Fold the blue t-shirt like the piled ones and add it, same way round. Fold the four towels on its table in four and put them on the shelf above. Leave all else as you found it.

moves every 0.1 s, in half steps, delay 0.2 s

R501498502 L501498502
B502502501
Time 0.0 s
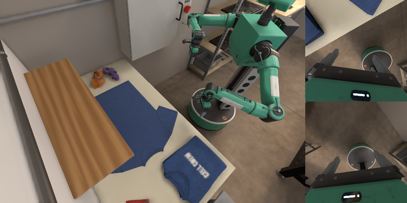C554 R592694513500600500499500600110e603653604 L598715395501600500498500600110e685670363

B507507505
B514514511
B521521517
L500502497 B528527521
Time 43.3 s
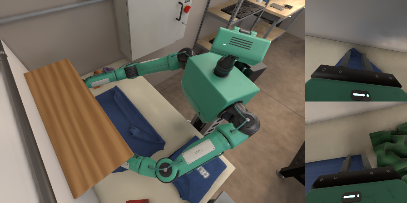C554 R363742408464589471437500578033e472679450 L420743294461586469437500578036e528672283

R504502499 L502504499
L500504497
L500504497
L499504498
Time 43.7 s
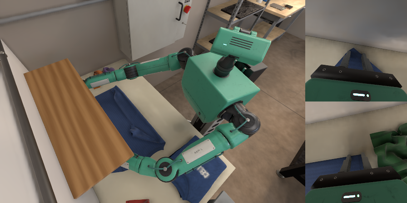C554 R362743408464589471437500578033e471679449 L419744294461586469437500578036e527672284

R503502498502500499492 L502502499500500500490
L502504499500500500490
R505504496500500500492 L502504499500500500490
R508504497
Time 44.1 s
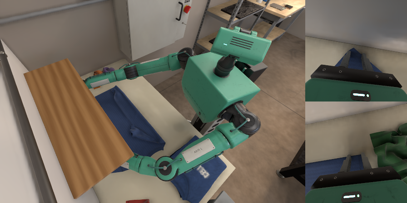C554 R362743407464589472437499578025e471678448 L419744293461586469437500578026e527672285

R508502497499500498495 L503504498502500499493
R508504497
R506504495502500499495 L503506498499500498494
R508504497
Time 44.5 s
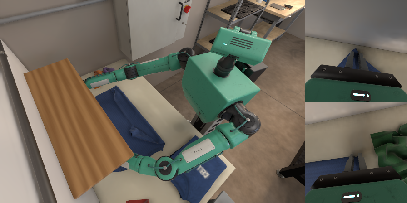C554 R363743407464589471437500578015e471679448 L419744293461587469437499578016e527672285

R508504497500500500496 L503506498500500500497
R508504497
R508504494500500497495 L505504496500500500495
hold
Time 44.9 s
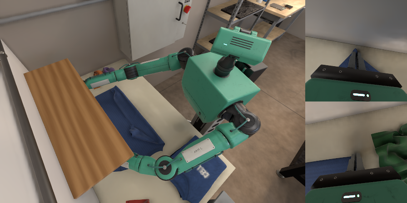C554 R363743407464589472437499578004e472679449 L419744294460586469438500578005e527672285

R508504497 L502506496
R508504497500500500500
hold
L505506496
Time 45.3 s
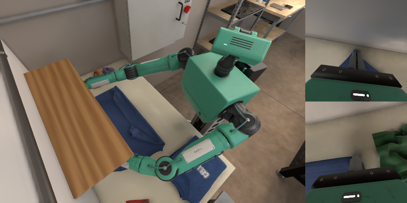C554 R363743406465589472437500578000e472679448 L418744293460586469438500578003e527673285

R504506499
hold
hold
R504506502500500500510
